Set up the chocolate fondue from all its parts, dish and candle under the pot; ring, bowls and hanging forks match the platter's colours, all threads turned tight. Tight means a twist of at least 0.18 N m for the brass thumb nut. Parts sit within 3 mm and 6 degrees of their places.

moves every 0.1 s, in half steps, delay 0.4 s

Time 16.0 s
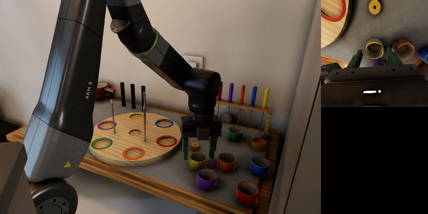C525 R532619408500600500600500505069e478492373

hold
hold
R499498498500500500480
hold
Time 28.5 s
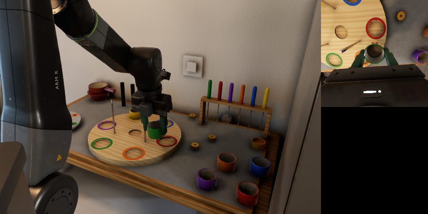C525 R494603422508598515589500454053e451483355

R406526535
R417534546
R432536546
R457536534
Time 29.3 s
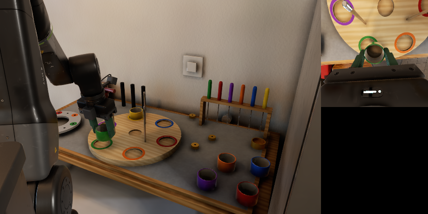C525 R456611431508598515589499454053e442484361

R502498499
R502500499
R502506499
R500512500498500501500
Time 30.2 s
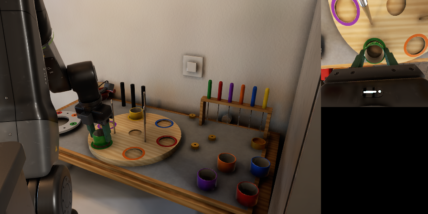C525 R453617433508599515589500454053e441486369

hold
R500502500499500503510
hold
R500502500500500500500
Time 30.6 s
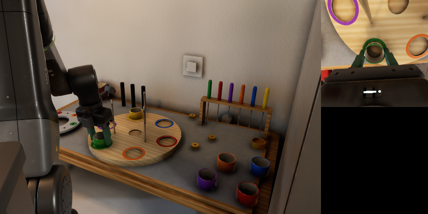C525 R453619433508599514589500454053e441487371

hold
hold
hold
hold
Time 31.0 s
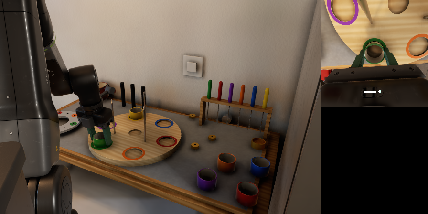C525 R453619433507599514589500454053e441487371

hold
R499484498500500500506
R501466497
R503448497
R508440493
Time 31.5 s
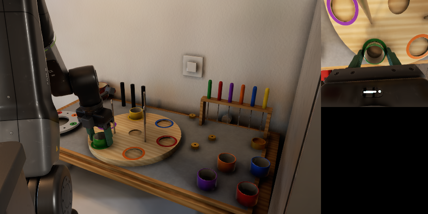C525 R453620433507599514589500454063e441487372

R533452481498500501500
R562472465496500501500
R579492456496500501500
R588504450496500501500
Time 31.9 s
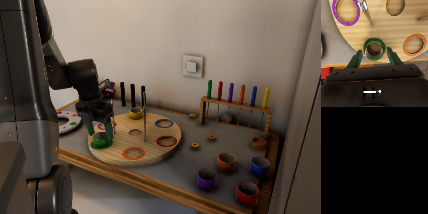C525 R454611433507599514589500454069e442484362

R589508448494500502500
R589510448494500502500
R592510449496500500500
R592510449496500500500
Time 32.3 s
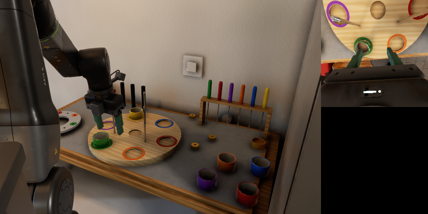C525 R466606426506599512589501454069e446483356

R589510448494500500500
R590512450494500500500
R590512450494500502500
R589510448494500502500
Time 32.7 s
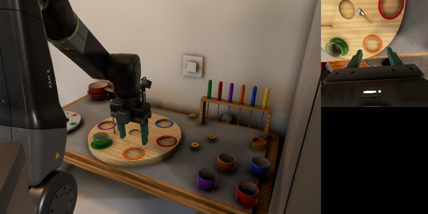C525 R486608415504600509589501455069e451483355

R592510449494500500500
R590512450
R586512451496500500500
R581510453494500500500
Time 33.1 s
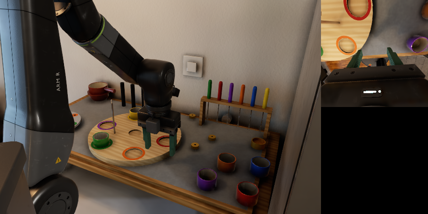C525 R506610404501600506589501455069e459484358

R562506465
R539504478
R517502489497500499500
hold
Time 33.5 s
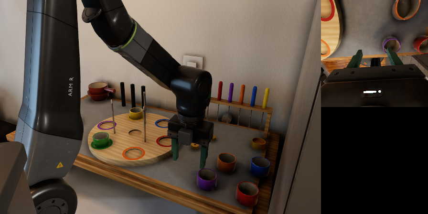C525 R526613393500600503589501455069e470486361

hold
hold
hold
hold
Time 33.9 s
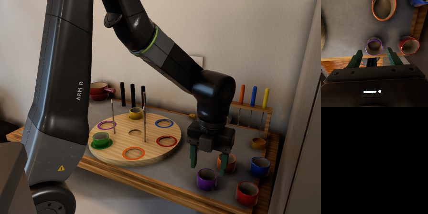C525 R536614387500600500589500455069e476488362

R498500501
R496500501
hold
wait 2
R498508501
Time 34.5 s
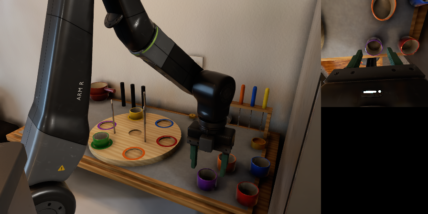C525 R536614387500600500589500455069e476489362

R498520501
R500532500
R500538500
R497532499
R497522499
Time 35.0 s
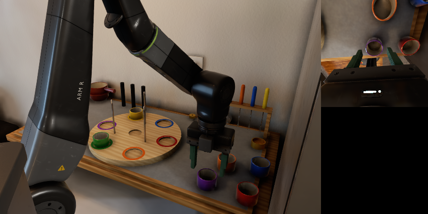C525 R535616388500600500589500455069e478489363

R497512499
hold
hold
R498498501500502500480
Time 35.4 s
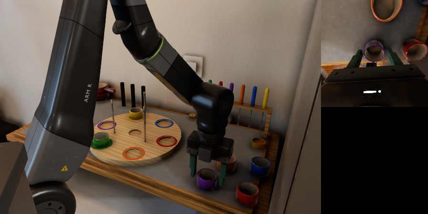C525 R535622388500600500589500455069e482491366

hold
hold
hold
hold
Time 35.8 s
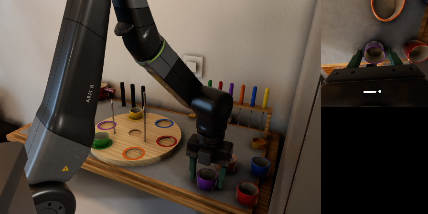C525 R535624388500600500589500455069e483492367

hold
hold
hold
R495484504500498500500
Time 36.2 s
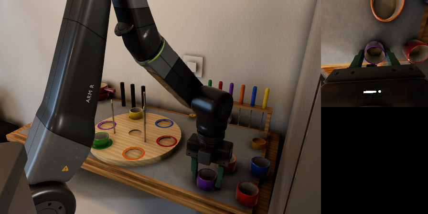C525 R535624388500600500589500454054e483492367

R490466513
R478448532500498500500
R467432552500496500500
R461424560500496500500
R459422561500496500500
R459422561503494501500
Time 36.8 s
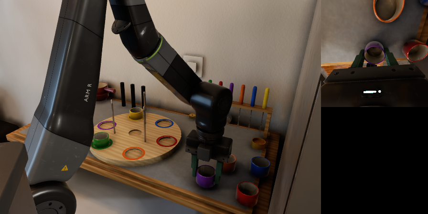C525 R534619390500600500589500455053e477490365

R459424561503494501500
R456428564500496500500
R452434568500496500500
R446442571501494502500
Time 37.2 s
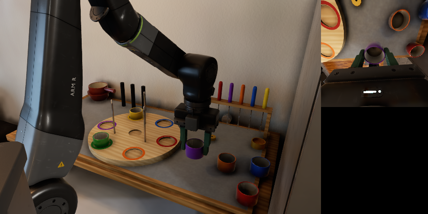C525 R526602404500600500591499458053e465485361

R440452573501494502500
R435464575500494500500
R431478576500492500500
R429492575501492502500
